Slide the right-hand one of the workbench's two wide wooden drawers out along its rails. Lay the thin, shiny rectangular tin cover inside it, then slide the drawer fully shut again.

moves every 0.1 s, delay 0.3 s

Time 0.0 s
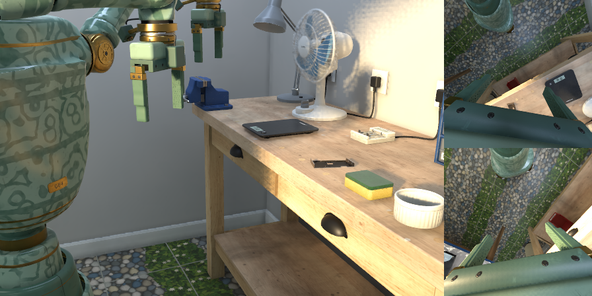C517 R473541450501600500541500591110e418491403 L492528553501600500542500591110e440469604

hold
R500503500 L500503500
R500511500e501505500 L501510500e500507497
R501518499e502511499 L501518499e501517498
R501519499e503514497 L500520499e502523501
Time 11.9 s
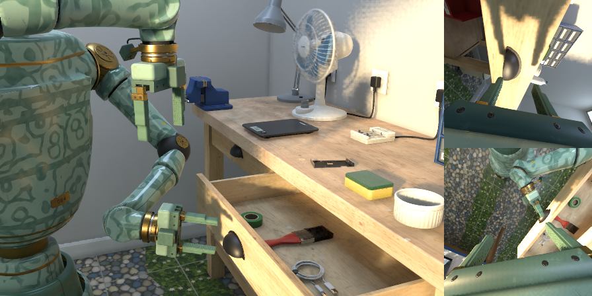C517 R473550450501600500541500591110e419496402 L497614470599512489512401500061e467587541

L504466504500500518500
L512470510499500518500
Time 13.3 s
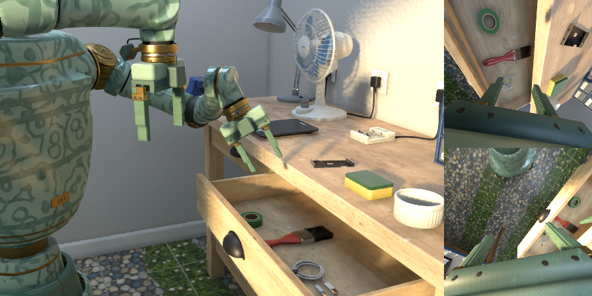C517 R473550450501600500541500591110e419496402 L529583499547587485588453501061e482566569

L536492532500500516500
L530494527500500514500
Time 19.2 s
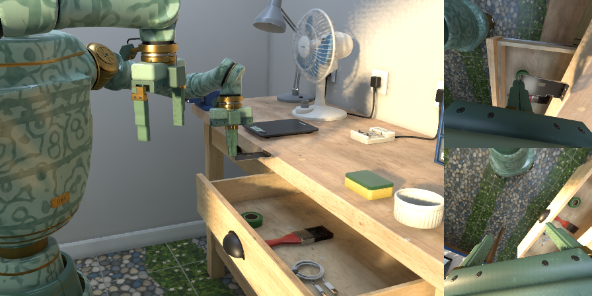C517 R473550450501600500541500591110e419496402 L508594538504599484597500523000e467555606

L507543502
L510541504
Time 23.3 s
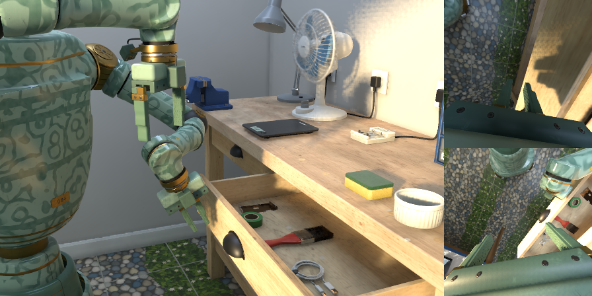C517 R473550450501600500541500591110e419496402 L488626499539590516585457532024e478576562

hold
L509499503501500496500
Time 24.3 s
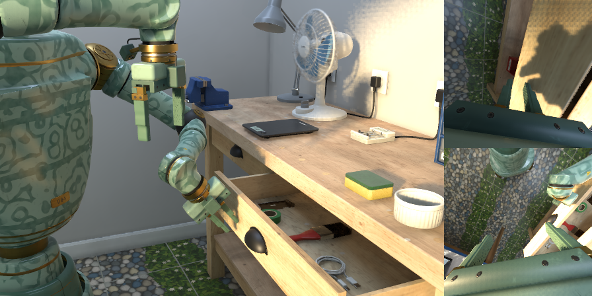C517 R473550450501600500541500591110e419496402 L509628507562575524570434527024e477576566

L542499516506499483500e504494495
L541499515506499483500e504495493
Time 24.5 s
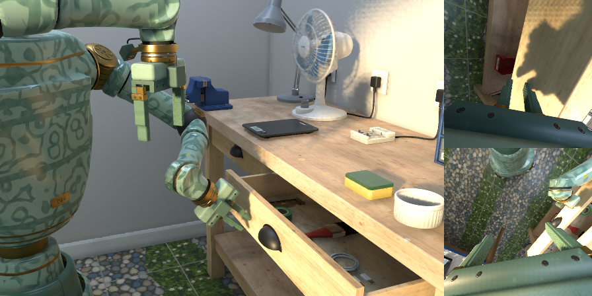C517 R473550450501600500541500591110e419496402 L517628510571565527561424523024e477576566

L540499515506500483500e503497491
L538500515506500484500e502499490
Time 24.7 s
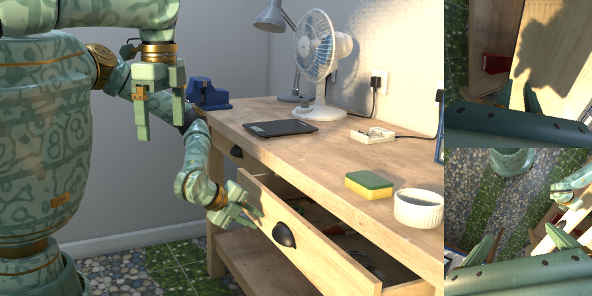C517 R473550450501600500541500591110e419496402 L527628514579554530551416519024e478575566

L535499513505500485500e501501488
L531500512504500487500e500502487
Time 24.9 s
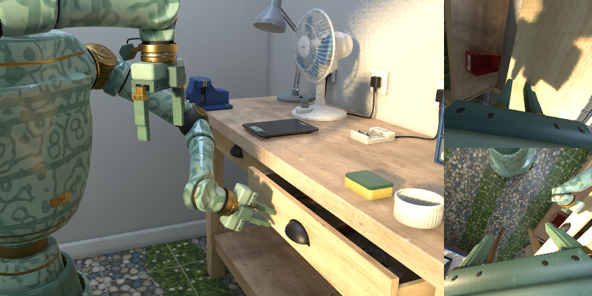C517 R473550450501600500541500591110e419496402 L535628517585542533539409515024e479574564

L526500510503500490500
L520499508502500495500
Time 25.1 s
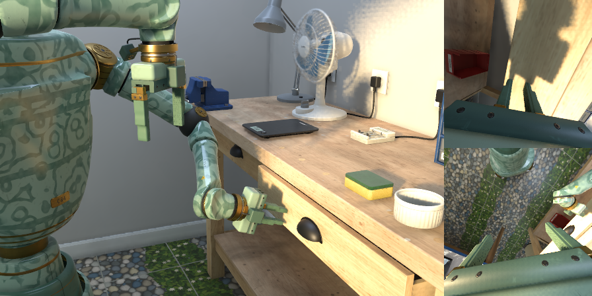C517 R473550450501600500541500591110e419496402 L544628520589530534528405510024e479573562

L516499506
L513499505
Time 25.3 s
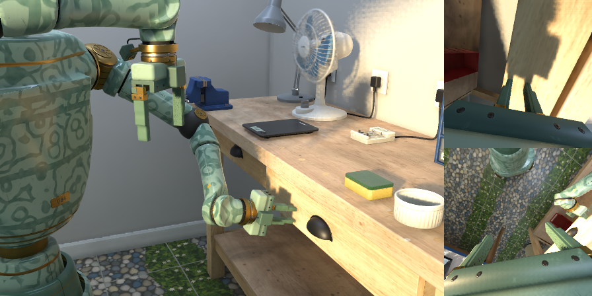C517 R473550450501600500541500591110e419496402 L550628523592520535519402507024e479574559

L509499504
L506500503
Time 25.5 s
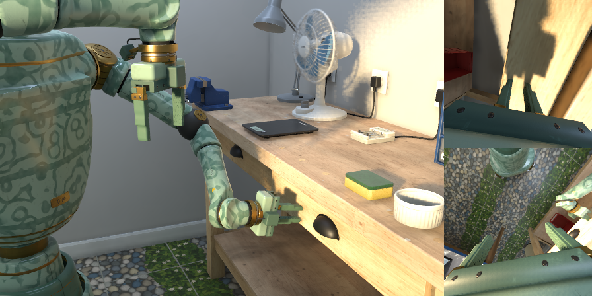C517 R473550450501600500541500591110e419496402 L554628524592517535516401506024e479574557

L505500502
hold
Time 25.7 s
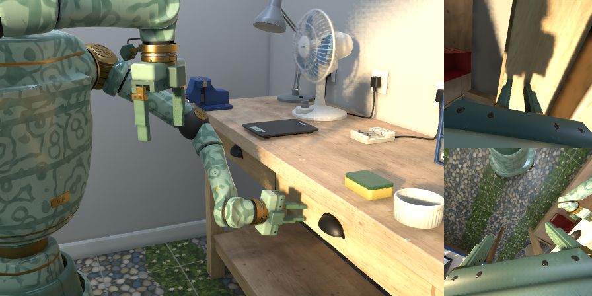C517 R473550450501600500541500591110e419496402 L557628525592517535516401506024e480573556

hold
L501499501
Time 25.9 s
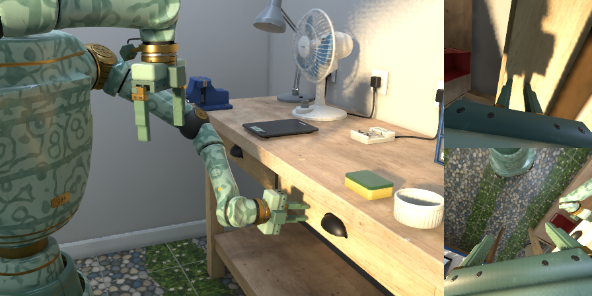C517 R473550450501600500541500591110e419496402 L558628526592517535516402506024e480573556

L502499501
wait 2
L493499498
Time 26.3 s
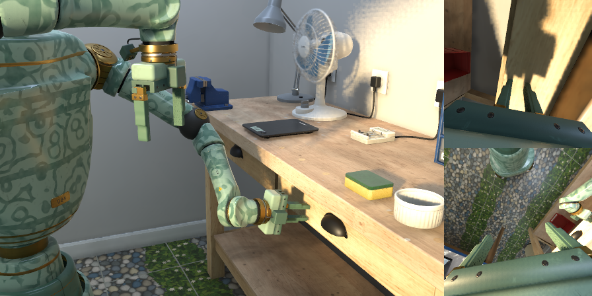C517 R473550450501600500541500591110e419496402 L559628526592517535517402506024e480573556

L482499494
L467500489
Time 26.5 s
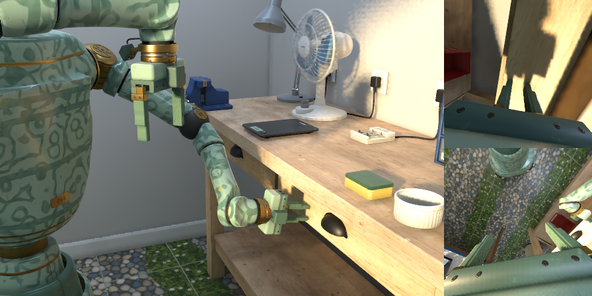C517 R473550450501600500541500591110e419496402 L559628526592517535516402506024e480573556

L457499485500500499500e493511505
L453499483
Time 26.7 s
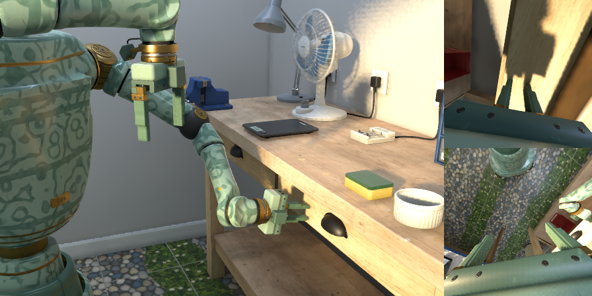C517 R473550450501600500541500591110e419496402 L558628526592517535516402506024e480573556

L456499484
L473499491
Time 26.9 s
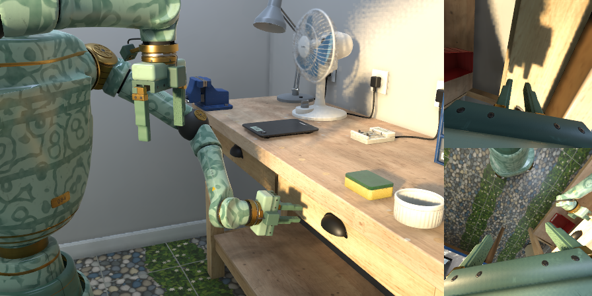C517 R473550450501600500541500591110e419496402 L551628523592518535517402506024e478575558

L491499497
hold
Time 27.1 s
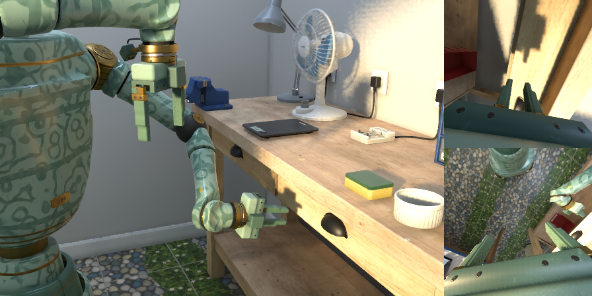C517 R473550450501600500541500591110e419496402 L540628519592517535516402506024e477578559

hold
hold
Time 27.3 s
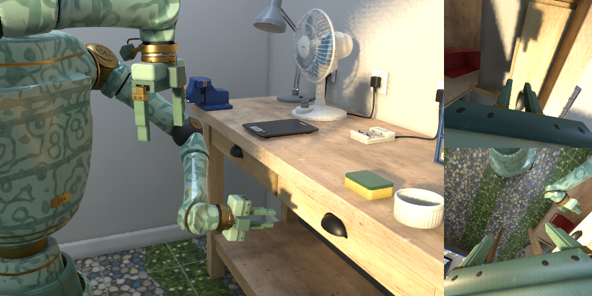C517 R473550450501600500541500591110e419496402 L534628517592517535516402506024e474581559

hold
hold
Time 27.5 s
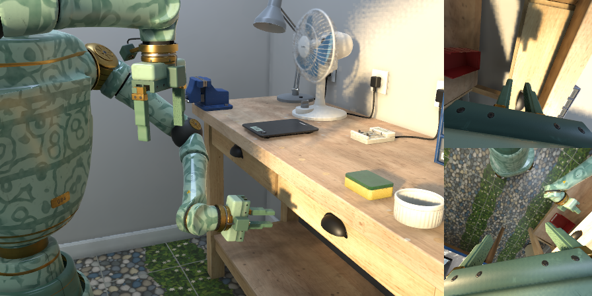C517 R473550450501600500541500591110e419496402 L534628517592517535516401506024e474581559

hold
hold
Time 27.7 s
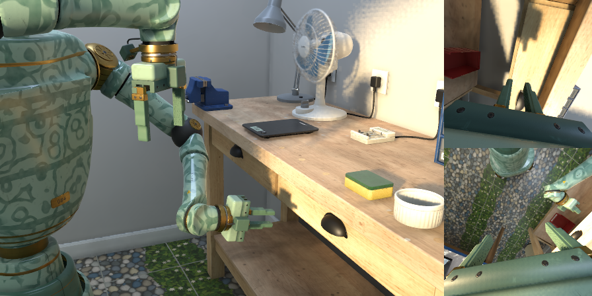C517 R473550450501600500541500591110e419496402 L534628517592517535516401506024e474581559

hold
hold
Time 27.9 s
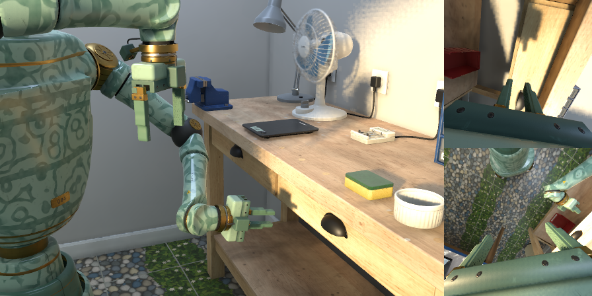C517 R473550450501600500541500591110e419496402 L534628517592517535516401506024e474581559

hold
hold
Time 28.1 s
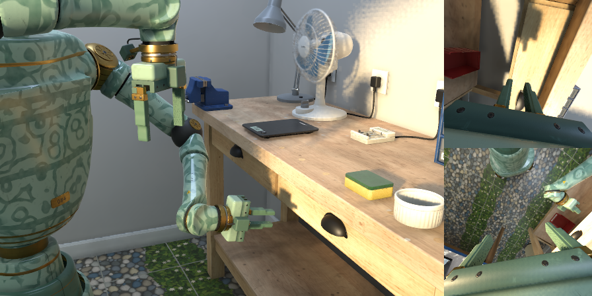C517 R473550450501600500541500591110e419496402 L534628517592517535516401506024e474581559

done
